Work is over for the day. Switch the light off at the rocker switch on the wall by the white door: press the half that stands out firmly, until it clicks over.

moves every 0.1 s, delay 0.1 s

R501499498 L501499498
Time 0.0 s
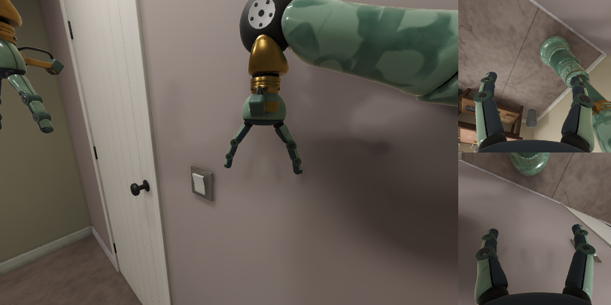C514 R512519306500600500403500525083t500451596i500549597e564493274 L432505304500600500597500474083t500550596i500451597e396481256

Lt500495502i500503501
Lt500475507i500513505
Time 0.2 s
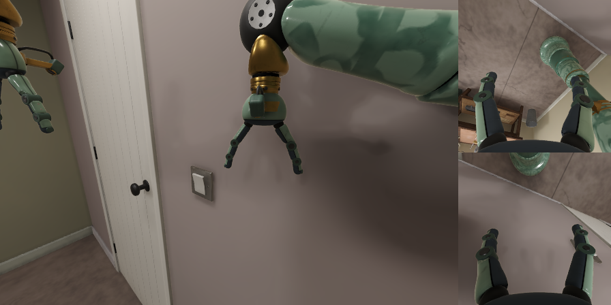C514 R512519306500600500403500525083t500451596i500549597e564493274 L432505304500600500597500475083t500549597i500451597e396481257

Lt500454505i500528507
Lt500439493i500536505
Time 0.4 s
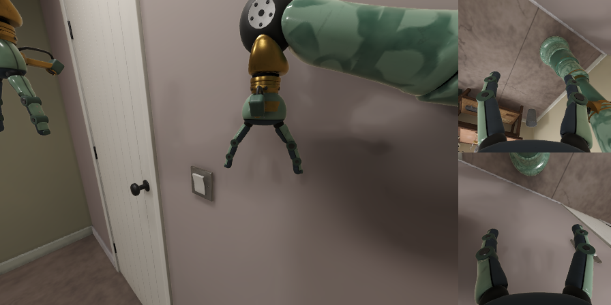C514 R512519306500600500403500525083t500451596i500549597e564493274 L432505304500600500597500475054t500527603i500461601e396481256

Lt500448484i500533502
Li500521499
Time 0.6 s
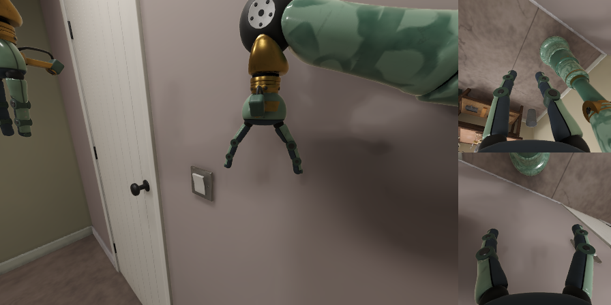C514 R512519306500600500403500525083t500451596i500549597e564493274 L432505304500600500597500475000t500489597i500482604e396481256

Lt500487491i500506500
Lt500492495i500512498
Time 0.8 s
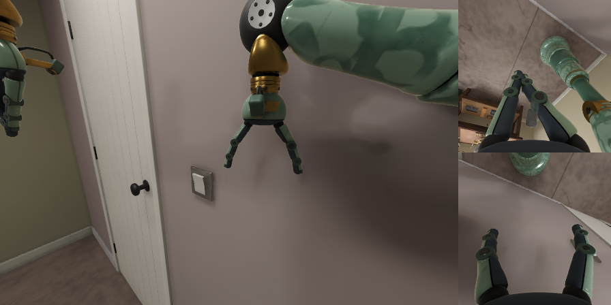C514 R512519306500600500403500525083t500451596i500549597e564493274 L432505304500600500597500475000t500487595i500480604e396481256

Lt500495496i500518493
Lt500506500i500515482
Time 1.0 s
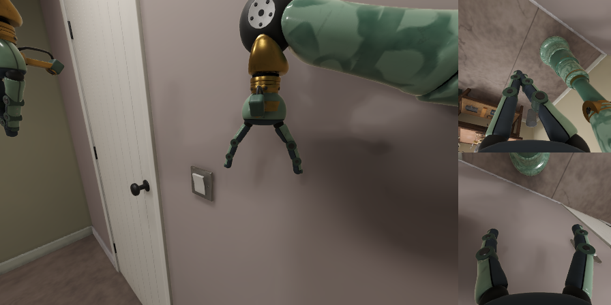C514 R512519306500600500403500525083t500451596i500549597e564493274 L432505304500600500597500475000t500487595i500482604e396481256

Lt500513501i500511471
Lt500512500i500510473
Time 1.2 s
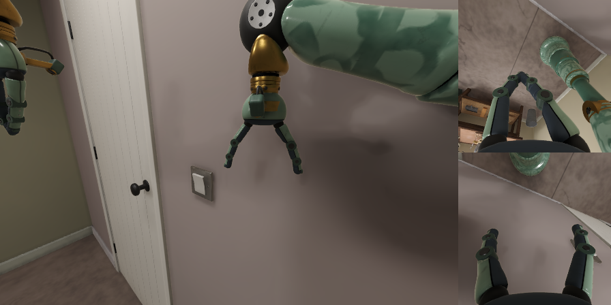C514 R512519306500600500403500525083t500451596i500549597e564493274 L432505304500600500597500475000t500492596i500485594e396481257

Lt500507500i500508479
Lt500504500i500498494
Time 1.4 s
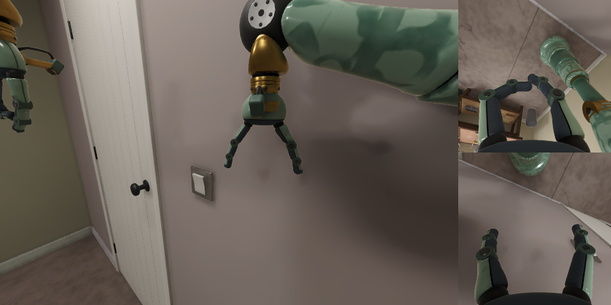C514 R512519306500600500403500525083t500451596i500549597e564493274 L432505304500600500597500475000t500499596i500494576e396481257

Lt500502500i500498498
Li500499498
L503503500503501499500
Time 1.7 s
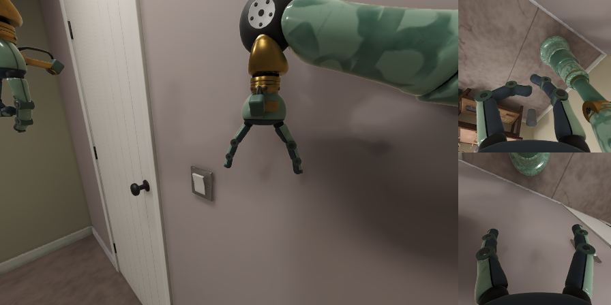C514 R512519306500600500403500525083t500451596i500549597e564493274 L432505304500600500597500475000t500500596i500492575e396481257

L507508505507502497500i500500498
L513515511511503495500t500499501i500501499
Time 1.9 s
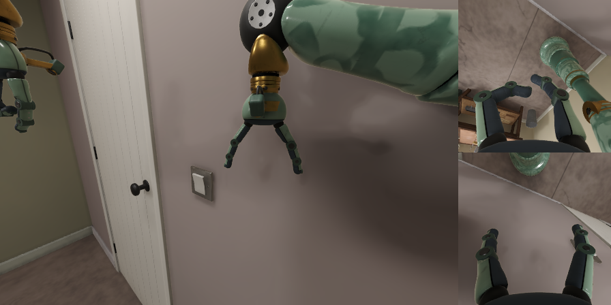C514 R512519306500600500403500525083t500451596i500549597e564493274 L433506305501600503596499474000t500501596i500492573e396483256

L518521516514504494500
L521525520515505493500
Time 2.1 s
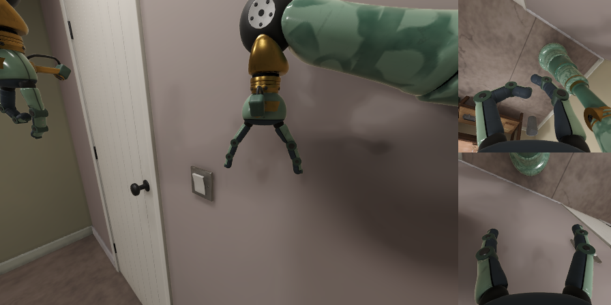C514 R512519306500600500403500525083t500451596i500549597e564493274 L435508308504599509596498472000t500501596i500492572e396484256

L523527523516504493500e502503504
L524528524516504493500e506520507
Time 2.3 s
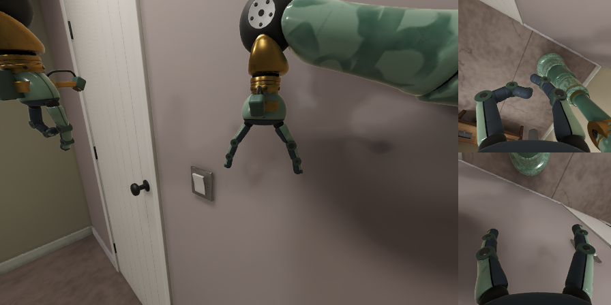C514 R512519306500600500403500525083t500451596i500549597e564493274 L441515314511597522594496467000t500500597i500493572e396486257

L525528525516505493500
L526528525515505494500
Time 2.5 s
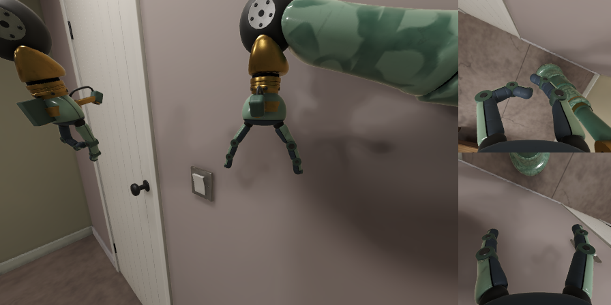C514 R512519306500600500403500525083t500451596i500549597e564493274 L445520318516594531594496465000t500500597i500493572e397489258

L526527525515504494500
L526527526515504493500
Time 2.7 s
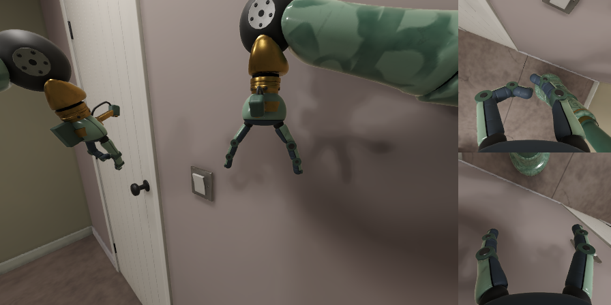C514 R512519306500600500403500525083t500451596i500549597e564493274 L452528326523588542592495460000t500500597i500493572e402502260

L526526526516504493500
L526525526516504493500
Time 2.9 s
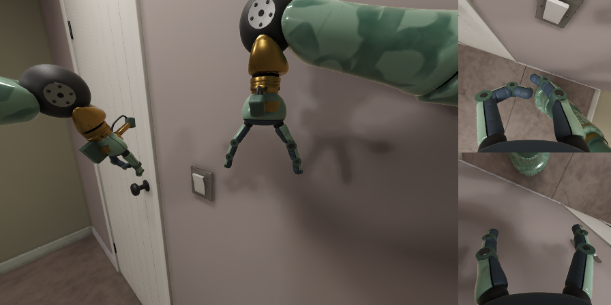C514 R512519306500600500403500525083t500451596i500549597e564493274 L456532330527583549590495458000t500500597i500493572e404506261

L527524527515505493500
L526522527515505494500
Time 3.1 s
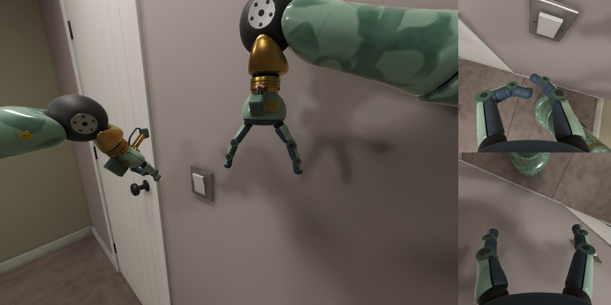C514 R512519306500600500403500525083t500451596i500549597e564493274 L463539338535573559588495453000t500500597i500493572e412516263

L524518525516504494500
L520514521515504493500
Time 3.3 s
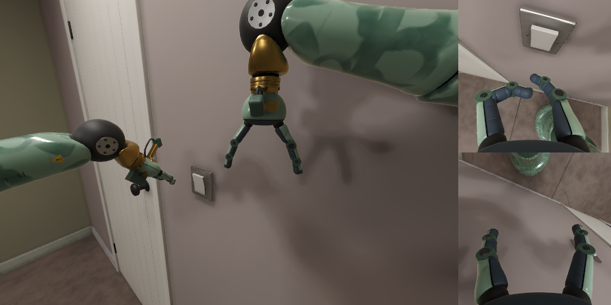C514 R512519306500600500403500525083t500451596i500549597e564493274 L467543343539567564587497450000t500500597i500493572e415519263

L517509517514504494500
L513505513512503495500
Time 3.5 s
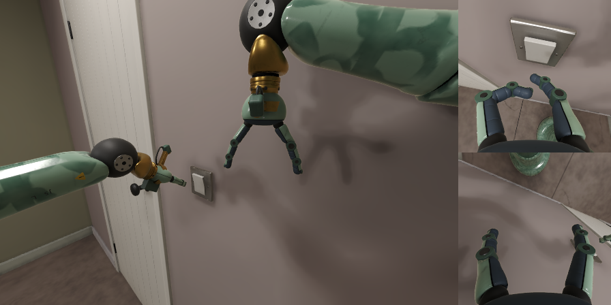C515 R512519306500600500403500525083t500451596i500549597e564493274 L473546349545555570585498447000t500500597i500493572e421524265

L510502509509502496500
L506500505505502497500
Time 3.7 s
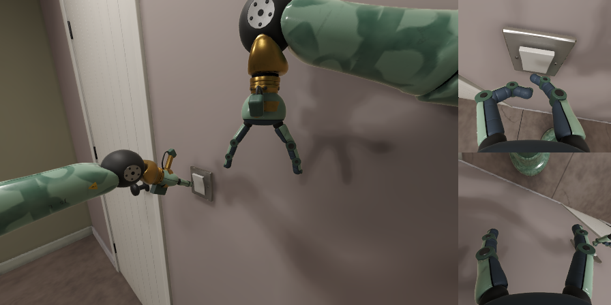C514 R512519306500600500403500525083t500451596i500549597e564493274 L475547352549547574583500445000t500500597i500493572e423525265

L502499501502501499500
hold
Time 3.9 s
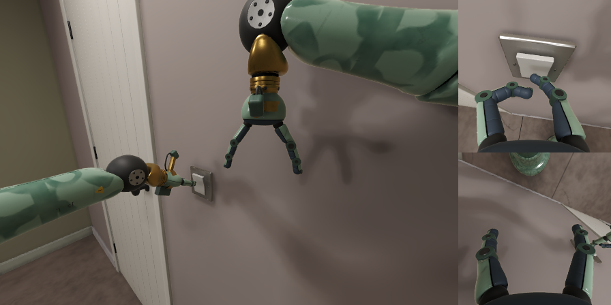C514 R512519306500600500403500525083t500451596i500549597e564493274 L476547353550544574583500444000t500500597i500493572e423525266

hold
hold
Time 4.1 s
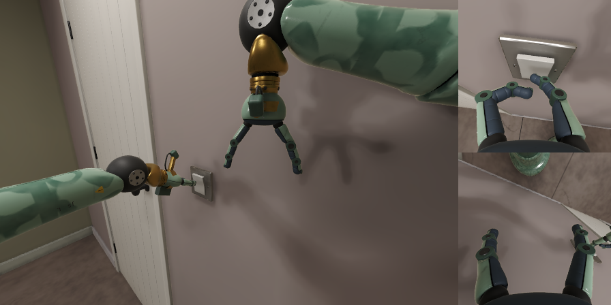C515 R512519306500600500403500525083t500451596i500549597e564493274 L476547353550544574583500444000t500500597i500493572e423525266

L501499498
hold
L502498497
L502498496
hold
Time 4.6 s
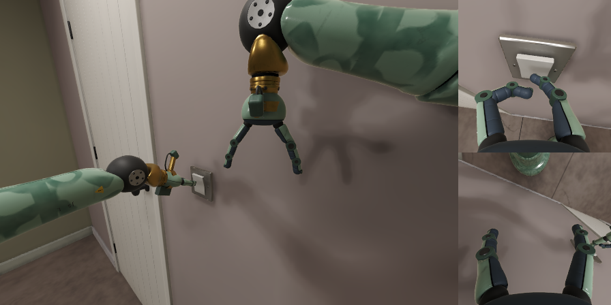C514 R512519306500600500403500525083t500451596i500549597e564493274 L476547353550544574583500444000t500500597i500493572e423525266

hold
hold
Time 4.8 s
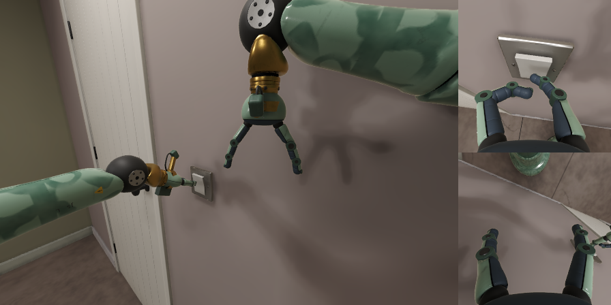C514 R512519306500600500403500525083t500451596i500549597e564493274 L476547353550544574583500444000t500500597i500493572e423525265

L501498499
L501497501
L501496502
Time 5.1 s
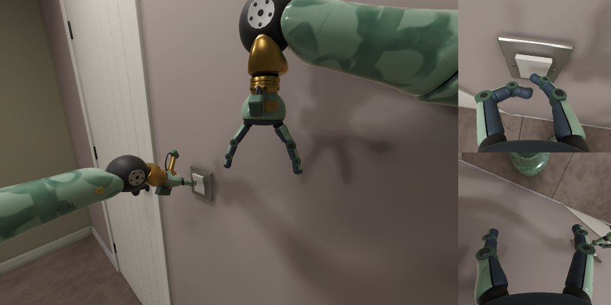C514 R512519306500600500403500525083t500451596i500549597e564493274 L476547353550544574583500444000t500500597i500493572e423525266

L502496503
L502496503
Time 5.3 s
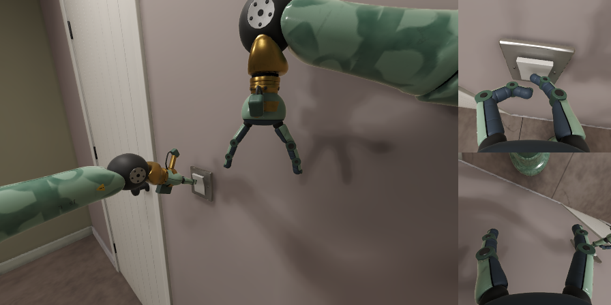C514 R512519306500600500403500525083t500451596i500549597e564493274 L477546354550544574583500444000t500500597i500493572e424525267

L503497502
L504498502
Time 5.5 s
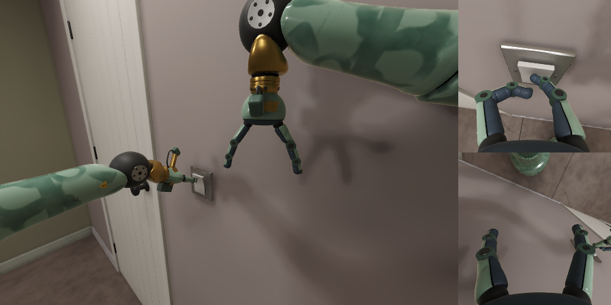C514 R512519306500600500403500525083t500451596i500549597e564493274 L477546355550544574583500444000t500500597i500493572e424524267

L504498502
L504499503
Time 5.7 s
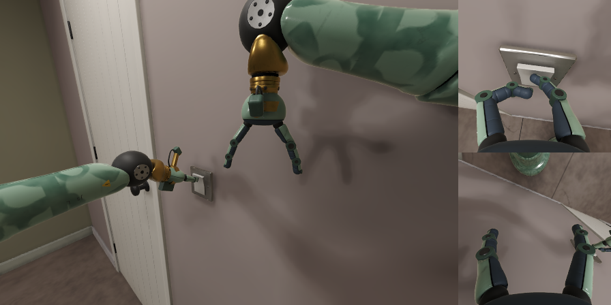C514 R512519306500600500403500525083t500451596i500549597e564493274 L478546356550544574583500444000t500499597i500493572e425525268

L505499503
L505499502
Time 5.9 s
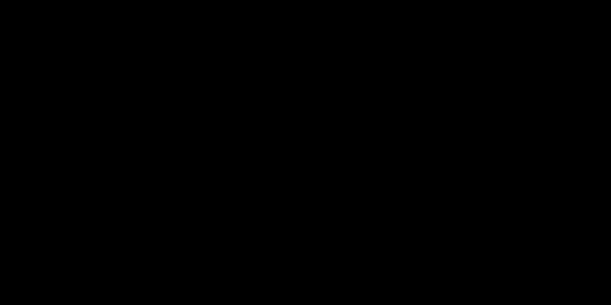C514 R512519306500600500403500525083t500451596i500549597e564493274 L478546357550544574583500444000t500498596i500493572e426525269

L505498503
L505498505t500503501
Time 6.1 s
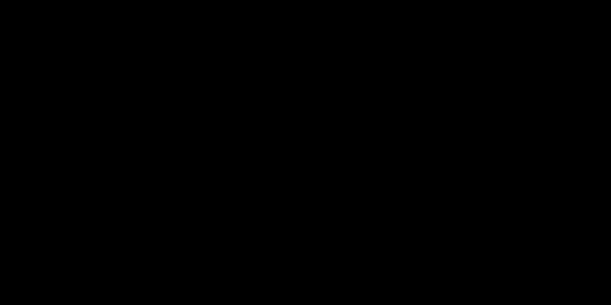C514 R512519306500600500403500525083t500451596i500549597e564493274 L479546357550544574583500444000t500497595i500493572e427525270

L506499506t500504502
L507499507
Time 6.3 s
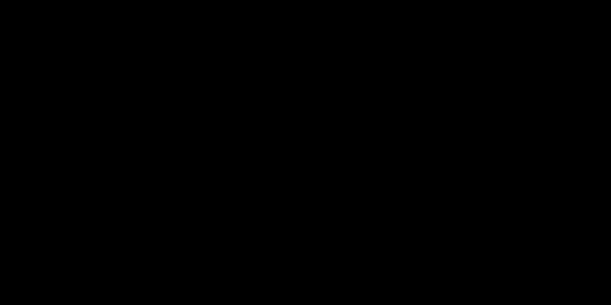C514 R509523311500600500403500525083t500451596i500549597e561497279 L476550362550544574583500444000t500495592i500493572e425529275

L500499499
Lt500509506
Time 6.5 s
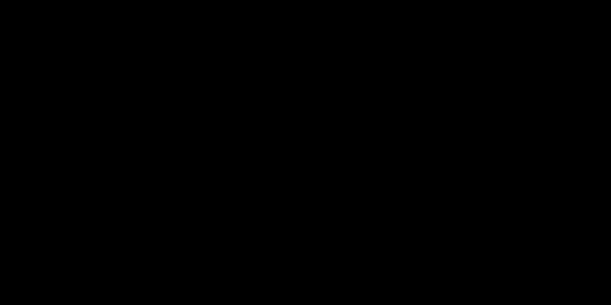C514 R511519308500600500403500524083t500451596i500549597e563493277 L478546360549544575584500445000t500494591i500493572e428525272

Lt500508505
Lt500509505
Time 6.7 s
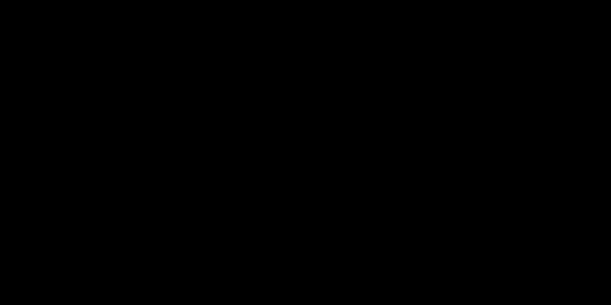C514 R512519307500600500403500525083t500451596i500549597e564493274 L479546358550544574583500444000t500496593i500493572e427525270

Lt500509506
Lt500510506
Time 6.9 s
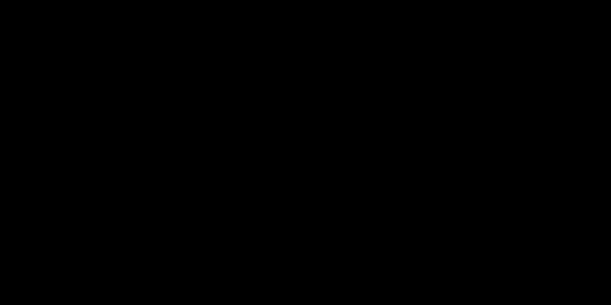C514 R512519306500600500403500525083t500451596i500549597e564493274 L479546358550544574583500444000t500496593i500493572e427525270

L500499496t500510506
L496499491t500512506
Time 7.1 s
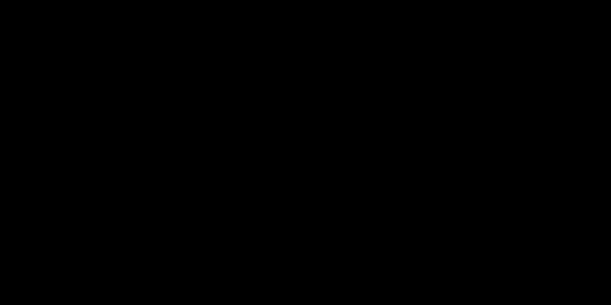C514 R512519306500600500403500525083t500451596i500549597e564493274 L479546357550544574583500444000t500498595i500493572e427525270

L490499483t500511505
L482499475t500503502
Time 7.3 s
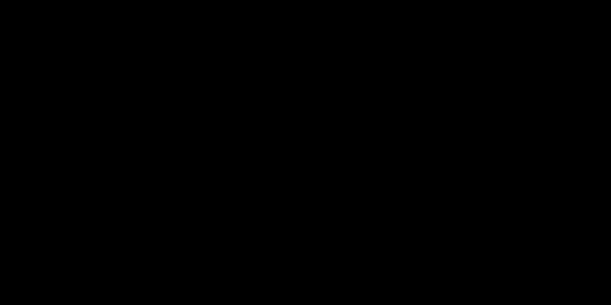C514 R512519306500600500403500525083t500451596i500549597e564493274 L477546354550544574583500444003t500507599i500493572e423524267

L476499469t500495498
L474498467t500493497
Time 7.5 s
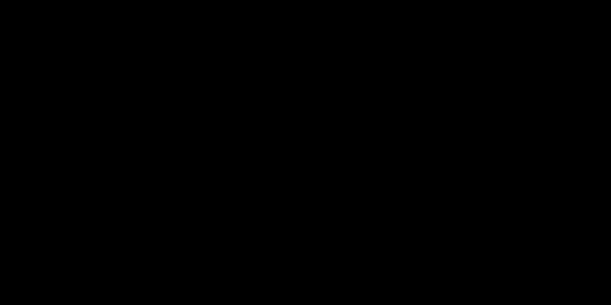C515 R512519306500600500403500525083t500451596i500549597e563493274 L471546348550544574583500444002t500506600i500493572e417523261

L476498469t500494497
L480499472
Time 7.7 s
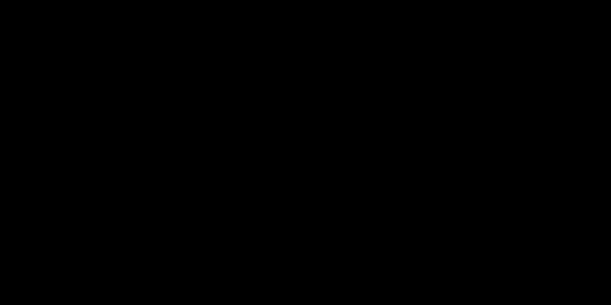C514 R512519306500600500403500525083t500451596i500549597e564493274 L465546341550544574583500444000t500501597i500493572e411520255

L485499478
L489499484
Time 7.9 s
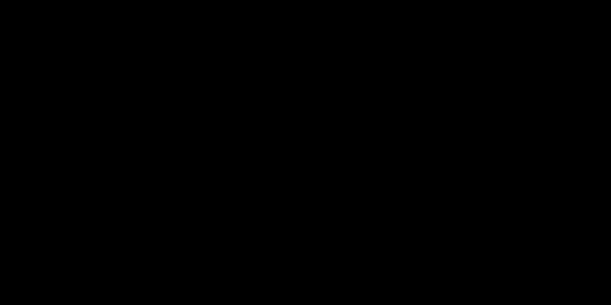C514 R512519306500600500403500525083t500451596i500549597e564493274 L462546337550544574583500444000t500500597i500493572e408518251

L493499490
hold
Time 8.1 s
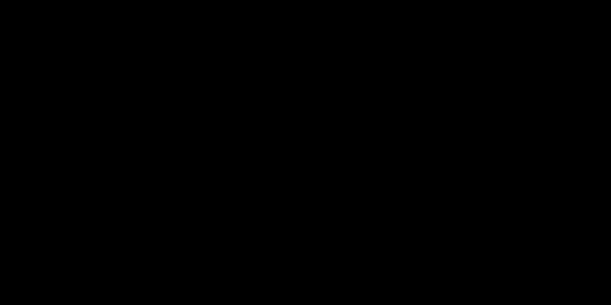C514 R512519306500600500403500525083t500450596i500549597e564493274 L460546335550544574583500444000t500500597i500493572e406516249

hold
L501499498
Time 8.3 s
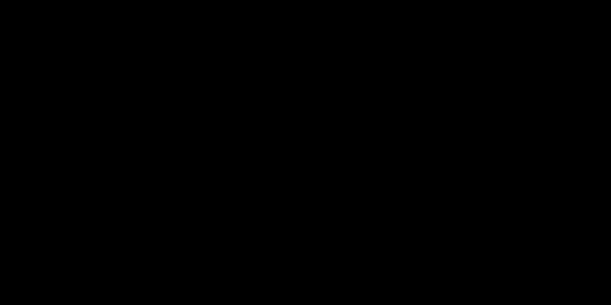C514 R512519306500600500403500525083t500451596i500549597e564493274 L460546335550544574583500444000t500500597i500493572e406516249

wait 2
Lt500502501i500499502
Lt500514504i500493514
Lt500532504i500477524
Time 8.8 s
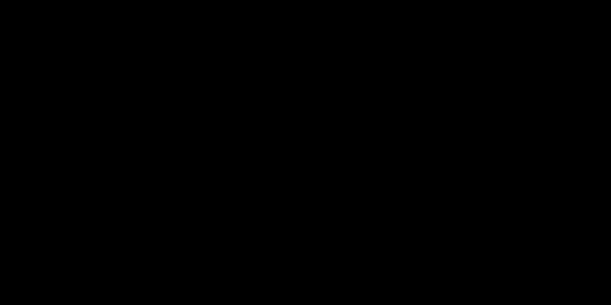C514 R512519306500600500403500525083t500451596i500549597e564493274 L460546335550544574583500444000t500501597i500493573e406516249

Lt500539501i500467522
Lt500536496i500465511
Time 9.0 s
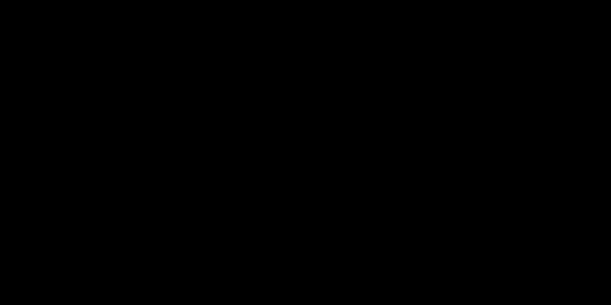C514 R512519306500600500403500525083t500451596i500549597e564493274 L460546335550544574583500444017t500514601i500486586e406516249

hold
Lt500510496
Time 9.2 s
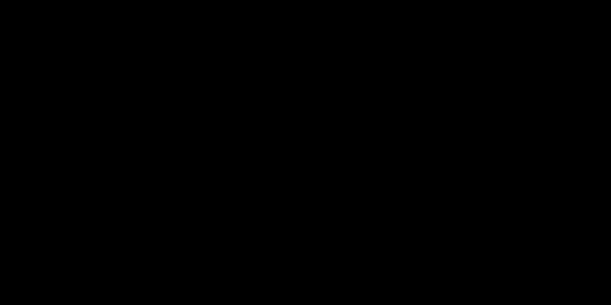C514 R512519306500600500403500525083t500451596i500549597e564493274 L460546335550544574583500444076t500544599i500457598e406516249

hold
hold
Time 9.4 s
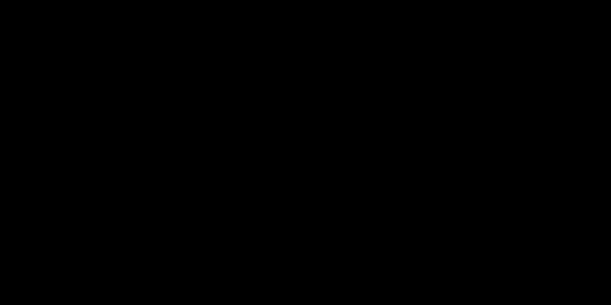C514 R512519306500600500403500525083t500450596i500549597e564493274 L460546335550544574583500444083t500549597i500451597e406516249

hold
hold
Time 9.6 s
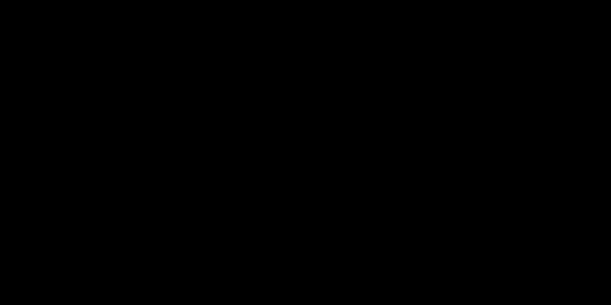C514 R512519306500600500403500525083t500451596i500549597e564493274 L460546335550544574583500444083t500550596i500451597e406516249

hold
hold
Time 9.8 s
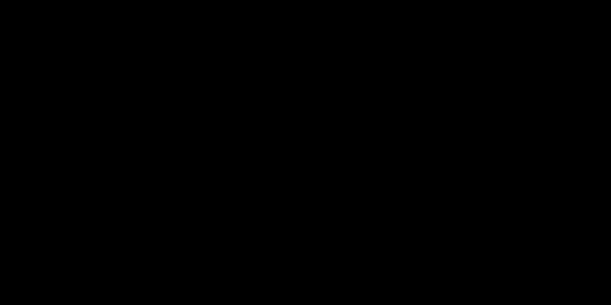C514 R512519306500600500403500525083t500451596i500549597e564493274 L460546335550544574583500444083t500550596i500451597e406516249

hold
hold
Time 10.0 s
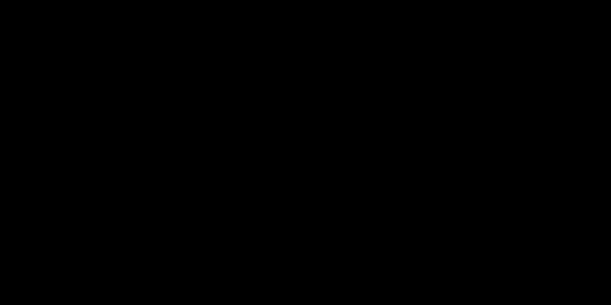C514 R512519306500600500403500525083t500451596i500549597e564493274 L460546335550544574583500444083t500550596i500451597e406516249

hold
hold
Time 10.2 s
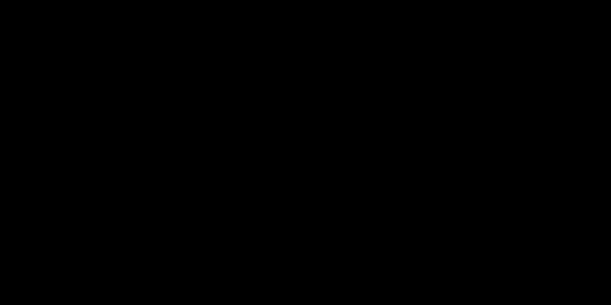C514 R512519306500600500403500525083t500451596i500549597e564493274 L460546335550544574583500444083t500550596i500451597e406516249

done
